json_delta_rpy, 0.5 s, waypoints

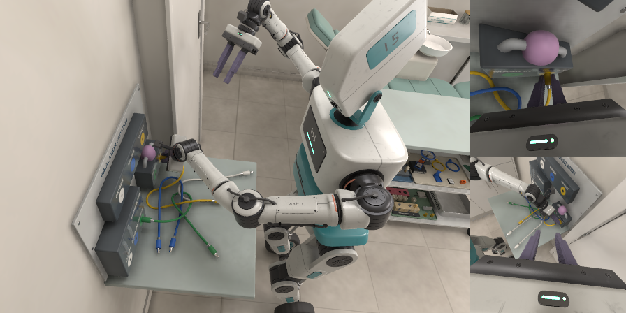R 412 -287 375, 44 46 -77, 72 -70 0, 39. L 620 -180 60, 39 -53 -76, -9 -84 54, 16. Base. Camera 481 648 996, -11 -66 -74, -99 6 10

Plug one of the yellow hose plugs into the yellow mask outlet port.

{"right": {"position": {"x": 0.7, "y": 0.2, "z": -0.3}}, "left": {"position": {"x": -6.4, "y": -1.6, "z": -0.1}, "rotation": {"roll": 0.0, "pitch": 0.0, "yaw": -0.5}, "grip": 0.00}, "base": {"forward": 0.2, "left": 0.0, "turn_left": 0.0}}
